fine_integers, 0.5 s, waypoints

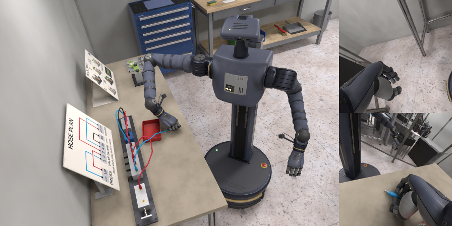R 309 -311 852, -16 1 -99, 8 100 0, 3, tips 17 33 106, 19 58 108, 7 43 74, -10 40 66, -21 39 59. L 201 363 659, 0 0 -100, -100 -1 0, 15, tips 15 -32 124, 21 -62 125, 4 -62 126, -12 -63 122, -28 -65 109. Base. Camera 1201 335 1936, -61 -45 -66, -49 86 -13
30871,-31107,85230,-1126,-29739,-21,277,1732,3299,10639,1857,5836,10782,655,4315,7380,-972,4026,6572,-2098,3864,5941,20084,36337,65904,22263,-22142,2,1505,1507,-3172,12421,2100,-6178,12547,410,-6177,12563,-1246,-6283,12170,-2771,-6488,10919,0,0,0

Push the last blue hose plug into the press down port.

30871,-31112,85227,-1128,-29738,-22,52,2031,5521,9227,2255,3790,9296,657,4313,7078,-972,4026,6272,-2002,3882,5607,20085,36343,65899,22263,-22140,2,1524,1544,-3105,12479,2098,-6168,12548,411,-6192,12570,-1250,-6298,12176,-2768,-6517,10903,-2,1,-1
